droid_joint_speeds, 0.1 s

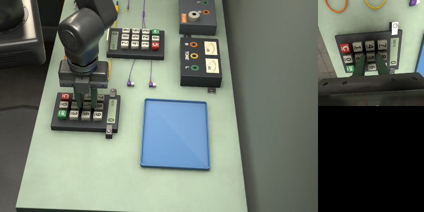R joints 49 44 111 0 24 56, 251 -322 47, 1 0 -100, 96 -27 1, 25. Torso joints 498. Camera 167 -1155 954, 21 64 -74, 97 -26 5

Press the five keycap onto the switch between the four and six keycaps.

[0.00, -0.08, 0.00, 0.00, 0.08, 0.00, 0.78, 0.000]
